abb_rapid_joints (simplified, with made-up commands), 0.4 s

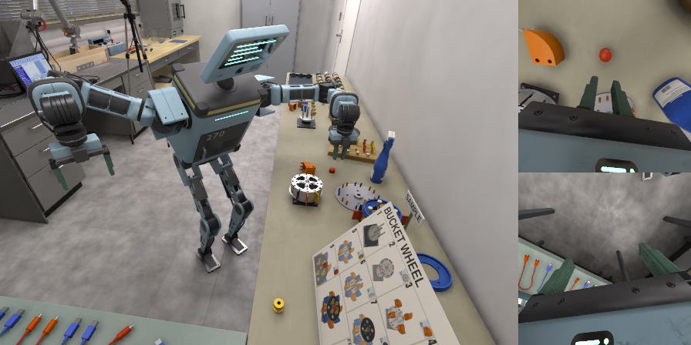R joints 75 125 -37 109 117 -93 -3, 274 -577 240, 0 0 -100, 0 100 0, 110. L joints 127 59 -93 101 94 -92 5, 519 338 103, 1 0 -100, 61 79 0, 24. Torso joints 354. Base. Camera 1066 -606 708, -62 54 -57, 64 77 3
T_ROB_R: MoveAbsJ [74.9,124.8,-36.7,109.5,117.1,-93.0,-2.8], v10, fine, tool0;
T_ROB_R: g_MoveTo 110.0;
T_ROB_L: MoveAbsJ [127.4,59.0,-92.5,101.1,93.6,-91.8,4.7], v10, fine, tool0;
T_ROB_L: g_MoveTo 23.8;
Set_torso [353.6];
Set_base [0.0,0.0,0.0];

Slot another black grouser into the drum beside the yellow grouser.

T_ROB_R: MoveAbsJ [74.8,124.8,-36.7,109.5,117.1,-93.0,-2.7], v10, fine, tool0;
T_ROB_L: MoveAbsJ [125.9,75.0,-89.9,102.0,92.3,-94.5,-19.9], v400, fine, tool0;
